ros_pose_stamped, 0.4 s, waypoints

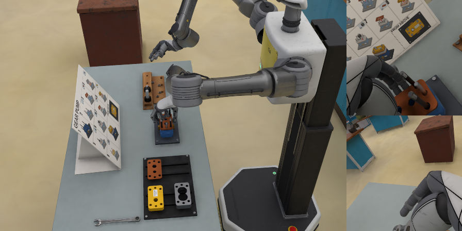R 599 -380 158, 76 29 -59, 20 -96 -21, 8, tips 16 34 135, 16 68 135, 7 47 80, -11 44 71. L 549 -2 70, -1 1 -100, -100 0 1, 55, tips 13 -15 134, 26 -86 135, 6 -86 135, -11 -46 59. Base. Camera 554 1336 1279, -2 -75 -66, -100 6 -3
right_pose: {position: {x: 0.5987, y: -0.3797, z: 0.1578}, orientation: {x: -0.889, y: -0.044, z: -0.433, w: 0.139}}
right_gripper: {position: 0.0078}
right_thumb: {thumb_x: 0.0157, thumb_y: 0.0336, thumb_z: 0.1346}
right_index: {index_x: 0.0164, index_y: 0.0682, index_z: 0.1352}
right_middle: {middle_x: 0.0067, middle_y: 0.0471, middle_z: 0.0799}
right_ring: {ring_x: -0.0107, ring_y: 0.0437, ring_z: 0.0712}
left_pose: {position: {x: 0.5488, y: -0.0023, z: 0.0699}, orientation: {x: -0.707, y: 0.707, z: 0.008, w: 0.001}}
left_gripper: {position: 0.0546}
left_thumb: {thumb_x: 0.0128, thumb_y: -0.0154, thumb_z: 0.1341}
left_index: {index_x: 0.0256, index_y: -0.0863, index_z: 0.1354}
left_middle: {middle_x: 0.0063, middle_y: -0.0862, middle_z: 0.1355}
left_ring: {ring_x: -0.0111, ring_y: -0.0461, ring_z: 0.0588}
base: {forward: 0.0000, left: 0.0000, turn_left: 0.000}

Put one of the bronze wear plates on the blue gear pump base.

right_pose: {position: {x: 0.5989, y: -0.3791, z: 0.1578}, orientation: {x: -0.890, y: -0.045, z: -0.433, w: 0.138}}
right_gripper: {position: 0.0080}
right_thumb: {thumb_x: 0.0155, thumb_y: 0.0326, thumb_z: 0.1346}
right_index: {index_x: 0.0162, index_y: 0.0686, index_z: 0.1359}
right_middle: {middle_x: 0.0062, middle_y: 0.0473, middle_z: 0.0796}
right_ring: {ring_x: -0.0107, ring_y: 0.0437, ring_z: 0.0710}
left_pose: {position: {x: 0.5493, y: 0.0010, z: 0.0681}, orientation: {x: -0.713, y: 0.702, z: 0.005, w: -0.008}}
left_gripper: {position: 0.0636}
left_thumb: {thumb_x: 0.0121, thumb_y: -0.0094, thumb_z: 0.1341}
left_index: {index_x: 0.0256, index_y: -0.0919, index_z: 0.1353}
left_middle: {middle_x: 0.0063, middle_y: -0.0913, middle_z: 0.1354}
left_ring: {ring_x: -0.0107, ring_y: -0.0458, ring_z: 0.0608}
base: {forward: 0.0000, left: 0.0001, turn_left: 0.000}
